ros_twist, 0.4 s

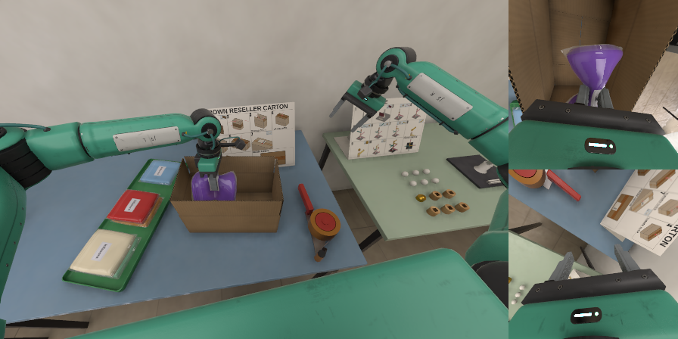R 621 -439 314, 18 25 -95, 69 66 30, 80. L 519 36 201, -21 4 -98, -95 21 22, 15. Base. Head -11 49. Camera 133 -18 698, 64 -13 -75, -20 -98 0

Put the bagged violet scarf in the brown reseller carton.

right_twist: {linear: {x: 0.000, y: 0.000, z: 0.000}, angular: {x: 0.00, y: 0.00, z: 0.00}}
right_gripper: {position: 0.080}
left_twist: {linear: {x: 0.009, y: 0.042, z: -0.205}, angular: {x: 0.00, y: 0.00, z: 0.00}}
left_gripper: {position: 0.009}
cmd_vel: {linear: {x: 0.000, y: 0.000}, angular: {z: 0.000}}
head: {pan: 0.00, tilt: 0.00}
